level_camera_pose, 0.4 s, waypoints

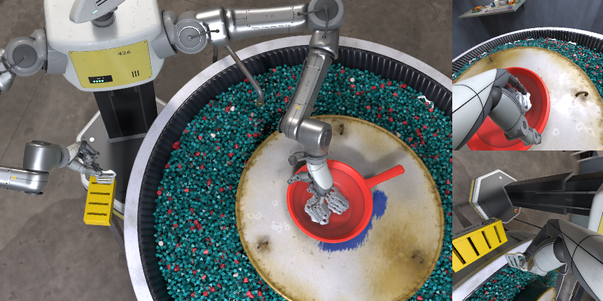R -305 1663 589, 70 64 -30, -6 47 88, 0, tips 17 44 134, 18 58 135, 7 49 68, -11 47 60. L 306 1618 509, -36 93 -10, -72 -21 66, 56, tips 10 -1 134, 16 -101 135, 7 -47 80, -11 -44 71. Base. Camera 1885, 5 93 37, 100 -5 0
R424916397570564470494547588000t500500500i500500500m500500500r500500500 L577905377464593490428479566056t500500500i500500500m500500500r500500500 B500500500

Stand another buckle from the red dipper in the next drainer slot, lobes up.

R416924401573563475504532595000t502520492i504479491r500499500 L595907380471594482436495577056
